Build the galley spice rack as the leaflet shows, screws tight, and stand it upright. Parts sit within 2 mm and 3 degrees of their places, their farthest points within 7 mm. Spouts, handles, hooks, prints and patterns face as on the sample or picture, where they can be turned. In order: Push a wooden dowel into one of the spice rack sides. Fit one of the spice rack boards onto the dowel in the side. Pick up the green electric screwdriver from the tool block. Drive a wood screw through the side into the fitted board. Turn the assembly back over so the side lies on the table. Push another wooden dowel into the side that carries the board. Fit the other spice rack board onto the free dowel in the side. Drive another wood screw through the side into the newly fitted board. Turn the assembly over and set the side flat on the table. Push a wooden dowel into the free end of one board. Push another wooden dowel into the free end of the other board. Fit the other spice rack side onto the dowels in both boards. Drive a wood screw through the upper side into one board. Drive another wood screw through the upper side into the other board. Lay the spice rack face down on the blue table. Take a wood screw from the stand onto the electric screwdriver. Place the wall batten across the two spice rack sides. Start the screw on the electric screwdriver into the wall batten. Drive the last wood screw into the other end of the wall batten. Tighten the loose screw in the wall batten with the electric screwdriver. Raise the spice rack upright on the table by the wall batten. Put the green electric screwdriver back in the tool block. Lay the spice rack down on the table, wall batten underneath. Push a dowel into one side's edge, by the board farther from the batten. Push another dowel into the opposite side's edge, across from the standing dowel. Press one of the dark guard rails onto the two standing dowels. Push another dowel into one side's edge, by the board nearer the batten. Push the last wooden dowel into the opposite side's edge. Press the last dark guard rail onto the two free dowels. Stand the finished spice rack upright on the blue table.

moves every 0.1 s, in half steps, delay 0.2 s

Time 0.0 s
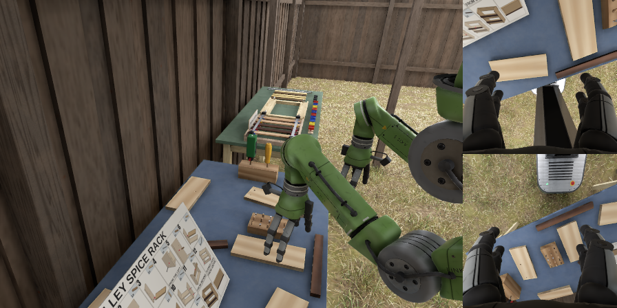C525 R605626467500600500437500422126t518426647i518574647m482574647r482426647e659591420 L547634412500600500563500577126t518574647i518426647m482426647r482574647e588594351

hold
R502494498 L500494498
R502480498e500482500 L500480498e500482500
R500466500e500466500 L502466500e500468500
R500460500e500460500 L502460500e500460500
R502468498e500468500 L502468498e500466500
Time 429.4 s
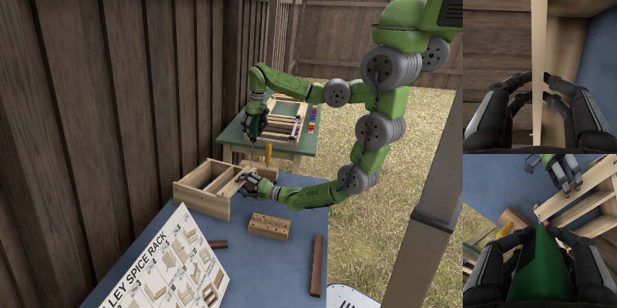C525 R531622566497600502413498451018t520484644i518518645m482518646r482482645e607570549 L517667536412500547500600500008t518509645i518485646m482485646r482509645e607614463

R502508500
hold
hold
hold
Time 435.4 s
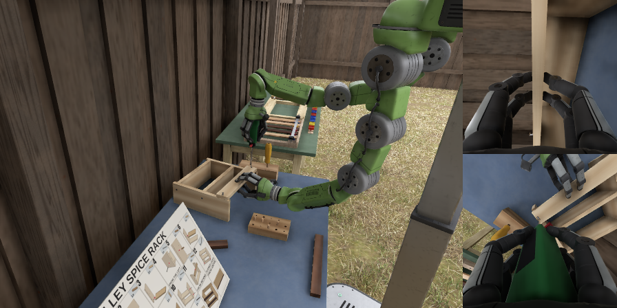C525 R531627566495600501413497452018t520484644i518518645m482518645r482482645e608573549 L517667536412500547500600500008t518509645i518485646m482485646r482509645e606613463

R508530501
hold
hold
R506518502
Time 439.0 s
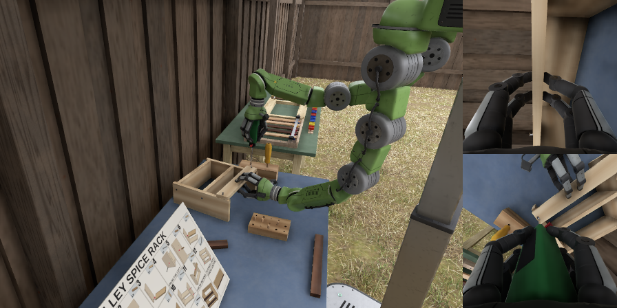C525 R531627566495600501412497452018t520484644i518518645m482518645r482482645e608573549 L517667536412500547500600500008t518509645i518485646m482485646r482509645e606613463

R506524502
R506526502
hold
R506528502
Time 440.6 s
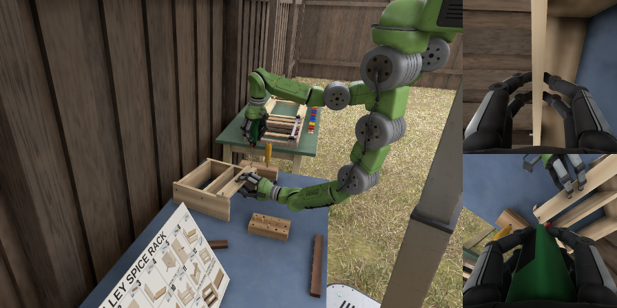C525 R531627566497600501412498452018t520484644i518518645m482518646r482482645e608573549 L517667536412500547500600500008t518509645i518485646m482485646r482509645e607614462

R498504496
R501504492
R505504490
R509504491
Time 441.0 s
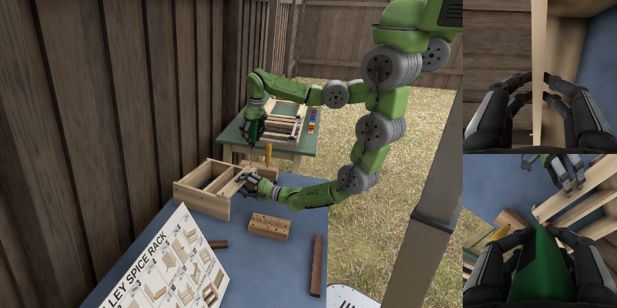C525 R530627566497600501412498452018t520484644i518518645m482518646r482482645e606572549 L517667536412500547500600500008t518509645i518485646m482485646r482509645e607614463

R512504493
R512504497
R510504501
R508504505
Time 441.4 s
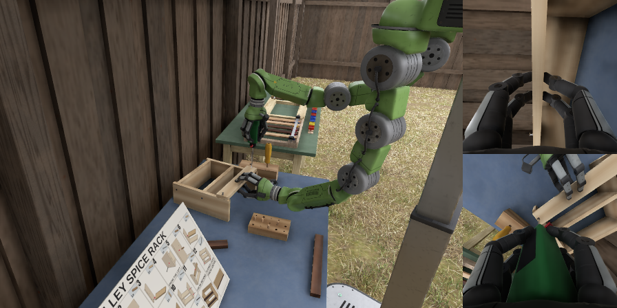C525 R531627565497600502412498452018t520484644i518518645m482518646r482482645e608573548 L517667536412500547500600500008t518509645i518485646m482485646r482509645e607614463

R509504507
R505504510
R501504510
R497504508
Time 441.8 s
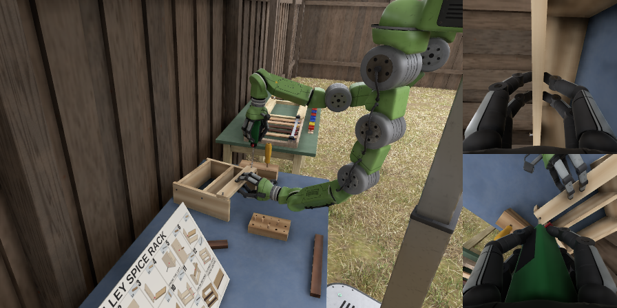C525 R532627566496600502412497452018t520484645i518518645m482518645r482482645e609574549 L517667536412500547500600500008t518509645i518485646m482485646r482509645e607614463

R494504506
R498504498
R501504492
R503506492
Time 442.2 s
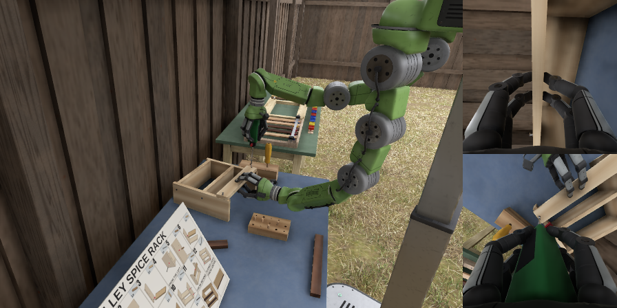C525 R531627567496600501412497452018t520484645i518518645m482518646r482482645e608573550 L517667536412500547500600500008t518509645i518485646m482485646r482509645e607614463

R502510496
R502514500
R504516500
R506518500
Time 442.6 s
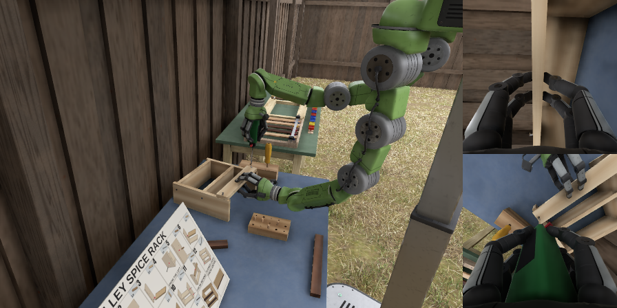C525 R531627566496600502412497452018t520484644i518518645m482518645r482482645e608573549 L517667536412500547500600500008t518509645i518485646m482485646r482509645e607614463

hold
R506520502
R506522502
hold
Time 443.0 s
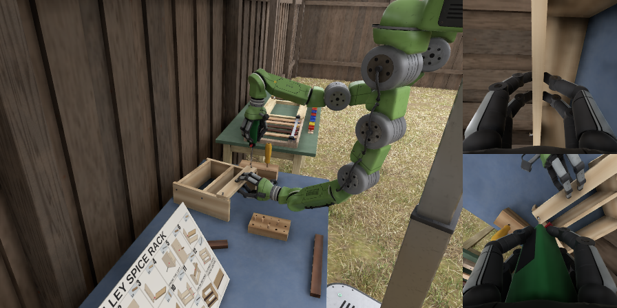C525 R531627566496600501413497452018t520484644i518518645m482518645r482482645e608573549 L517667536412500547500600500008t518509645i518485646m482485646r482509645e606613463

R506524502
R506526502
hold
R506528500
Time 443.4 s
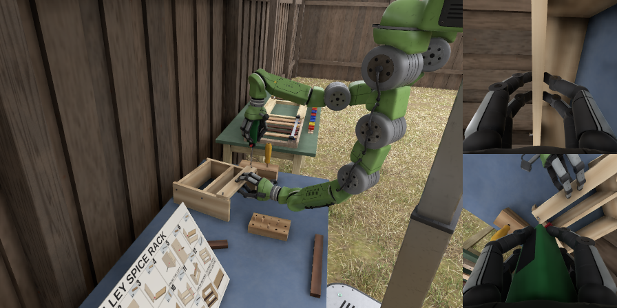C525 R531627566495600501413497452018t520484644i518518645m482518645r482482645e608573549 L517667536412500547500600500008t518509645i518485646m482485646r482509645e606613463

R506530502
hold
R508530501
hold
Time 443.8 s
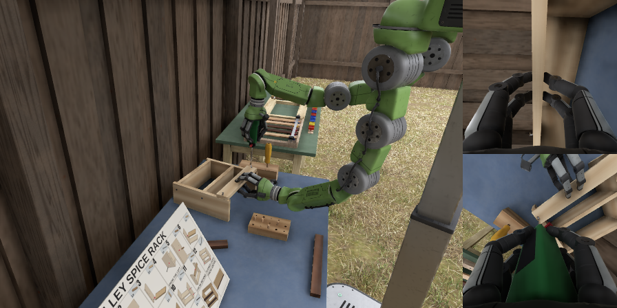C525 R531627566495600501413497452018t520484644i518518645m482518645r482482645e608573549 L517667536412500547500600500008t518509645i518485646m482485646r482509645e606613463

hold
R504524500500500498500
R502516500500500500500
R502502500
